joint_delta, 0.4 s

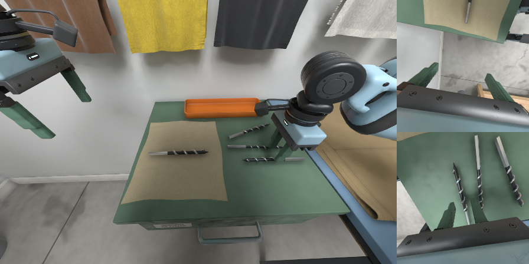R joints 128 50 -79 117 96 -100 -24, 468 -222 852, 1 0 -100, 100 3 1, 36. L joints 153 54 -87 107 112 -108 -34, 470 278 985, 1 -1 -100, -100 0 -1, 110. Torso joints 252. Base. Head 0 45. Camera 242 0 1154, 71 0 -71, 0 -100 0

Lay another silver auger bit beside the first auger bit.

R486510495509486509496500 E500499
